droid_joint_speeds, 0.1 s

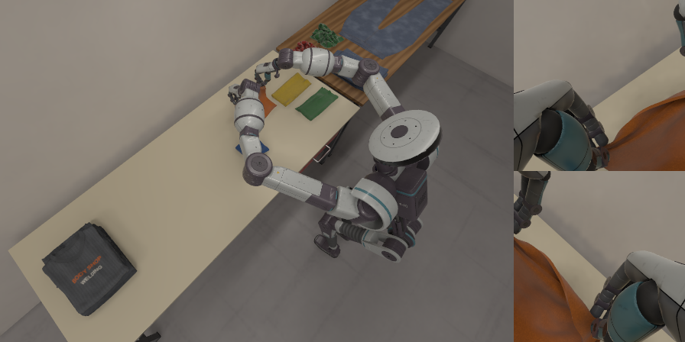R joints 127 34 -85 76 72 -62 31, 974 -129 955, 3 1 -100, 97 26 3, 0, tips 21 50 151, 29 70 154, 6 68 153. L joints 135 29 -98 77 70 -63 51, 972 85 964, 3 0 -100, -100 5 -3, 1, tips 23 -49 152, 29 -71 154, 6 -70 153. Torso joints 306. Base. Camera 218 776 2178, 28 -33 -90, -73 -68 2

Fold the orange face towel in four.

[-0.09, -0.12, 0.02, -0.28, 0.00, 0.10, -0.15, 1.00, 0.000, 0.000, 0.000, 0.000, 0.000, 0.000, 0.000, 0.000, 0.000, -0.11, -0.11, 0.02, -0.26, -0.01, 0.10, -0.12, 1.00, 0.000, 0.000, 0.000, 0.000, 0.000, 0.000, 0.000, 0.000, 0.000, 0.000, 0.000, 0.000, 0.00]
